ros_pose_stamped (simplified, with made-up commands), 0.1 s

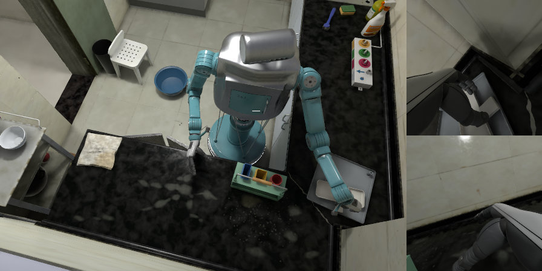R 492 -174 135, 58 66 -47, 81 -55 23, 96, tips 15 -12 123, 21 106 124, 4 106 125. L 537 559 88, -8 0 -100, -6 -100 1, 55, tips 15 -12 124, 21 -82 125, 4 -82 126. Base. Camera 898 -67 1449, -40 -10 -91, -21 98 -1
right_pose: {position: {x: 0.4915, y: -0.1742, z: 0.1353}, orientation: {x: -0.728, y: -0.451, z: -0.493, w: 0.151}}
right_gripper: {position: 0.0960}
right_thumb: {thumb_x: 0.0150, thumb_y: -0.0120, thumb_z: 0.1231}
right_index: {index_x: 0.0212, index_y: 0.1056, index_z: 0.1243}
right_middle: {middle_x: 0.0040, middle_y: 0.1063, middle_z: 0.1253}
left_pose: {position: {x: 0.5365, y: 0.5589, z: 0.0878}, orientation: {x: 0.999, y: -0.029, z: -0.042, w: 0.003}}
left_gripper: {position: 0.0552}
left_thumb: {thumb_x: 0.0152, thumb_y: -0.0117, thumb_z: 0.1240}
left_index: {index_x: 0.0210, index_y: -0.0819, index_z: 0.1254}
left_middle: {middle_x: 0.0045, middle_y: -0.0820, middle_z: 0.1255}
base: {forward: 0.0000, left: 0.0000, turn_left: 0.000}

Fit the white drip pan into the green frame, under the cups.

right_pose: {position: {x: 0.4915, y: -0.1744, z: 0.1354}, orientation: {x: -0.728, y: -0.451, z: -0.493, w: 0.151}}
left_pose: {position: {x: 0.5371, y: 0.5576, z: 0.0818}, orientation: {x: 0.999, y: -0.025, z: -0.042, w: 0.003}}
left_gripper: {position: 0.0550}
left_thumb: {thumb_x: 0.0153, thumb_y: -0.0116, thumb_z: 0.1240}
left_index: {index_x: 0.0210, index_y: -0.0813, index_z: 0.1254}
base: {forward: 0.0000, left: -0.0002, turn_left: 0.000}
